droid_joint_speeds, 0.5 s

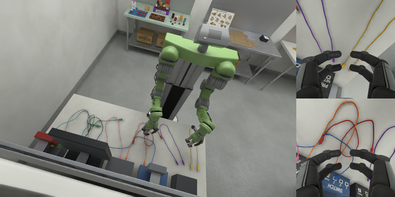R joints -3 -20 64 83 108 161 -16, 474 -178 112, 17 0 -98, -59 80 -10, 18, tips 18 -17 131, 18 17 130, -18 17 130, -18 -18 131. L joints -6 -29 80 71 120 147 64, 471 164 112, 17 0 -99, -46 88 -8, 19, tips 19 17 131, 18 -17 131, -18 -17 131, -18 18 130. Torso joints 720. Base. Camera 894 -230 1124, -59 -3 -81, -23 96 14

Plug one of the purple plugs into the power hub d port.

[-0.07, 0.12, -0.09, -0.06, 0.04, -0.06, 0.12, 0.82, 0.000, -0.002, 0.000, 0.000, 0.002, 0.000, 0.000, 0.003, 0.000, 0.000, -0.003, 0.000, -0.02, 0.30, -0.17, -0.23, 0.04, -0.05, 0.06, 0.82, 0.000, 0.003, 0.000, 0.000, -0.004, 0.000, 0.000, -0.003, -0.001, 0.000, 0.004, 0.000, 0.001, 0.000, 0.000, 0.000]
